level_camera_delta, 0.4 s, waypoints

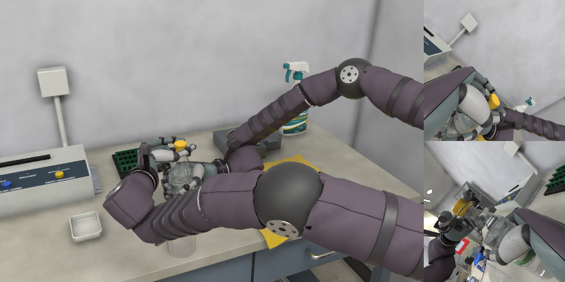R -97 570 834, -45 0 -90, -90 -1 45, 7, tips 16 21 142, 20 48 137, 5 38 135, -12 45 135, -28 61 120. L -66 470 882, 75 4 66, 66 0 -75, 14, tips 15 -17 140, 15 -59 142, 6 -35 79, -8 -32 70, -22 -32 62. Camera 682, 0 46 89, 100 0 0

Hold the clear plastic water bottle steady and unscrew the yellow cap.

R500500501499500500493t499513499i500490496m500500500r500498499l501499500 L502500502500500500493t500492500i500499499m500500500r500500500l500500500
